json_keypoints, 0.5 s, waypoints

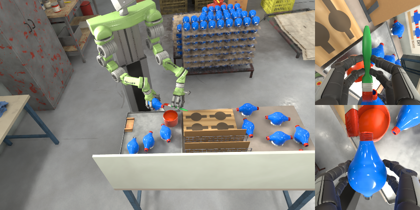R 416 -31 158, 3 22 -97, 51 -84 -18, 69, tips 19 -43 146, 18 42 146, -18 42 146, -18 -43 146. L 567 88 188, 41 -43 -81, 31 -76 56, 12, tips 18 12 146, 18 -16 146, -18 -11 145, -18 11 145. Base. Camera 1538 -410 1396, -65 23 -73, 45 88 -12
{"right": {"points": [412.4, -57.8, 275.0, 392.7, 6.2, 165.9, 438.6, -68.6, 150.2], "thumb": [18.7, -43.3, 146.4], "index": [18.4, 41.9, 146.2], "middle": [-18.4, 41.8, 146.1], "ring": [-18.4, -43.2, 146.0]}, "left": {"points": [518.2, 139.4, 284.8, 572.0, 75.9, 196.9, 561.9, 100.4, 178.8], "thumb": [18.3, 12.4, 145.7], "index": [18.4, -15.7, 146.1], "middle": [-18.4, -11.2, 145.3], "ring": [-18.4, 10.6, 145.2]}, "base": [0.0, 0.0, 0.000]}

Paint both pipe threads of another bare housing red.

{"right": {"points": [412.2, -58.1, 277.2, 396.6, -0.1, 166.8, 434.8, -62.5, 153.7], "thumb": [18.3, -9.0, 137.6], "index": [22.4, -12.1, 125.1], "middle": [-14.4, -11.3, 125.1], "ring": [-14.4, 10.8, 125.1]}, "left": {"points": [521.0, 159.9, 279.9, 573.1, 101.2, 188.5, 566.8, 116.5, 177.3], "thumb": [18.2, -19.8, 126.5], "index": [17.4, 30.3, 114.1], "middle": [-18.9, 32.6, 111.1], "ring": [-18.4, -31.2, 114.2]}, "base": [-0.2, -0.1, 0.000]}
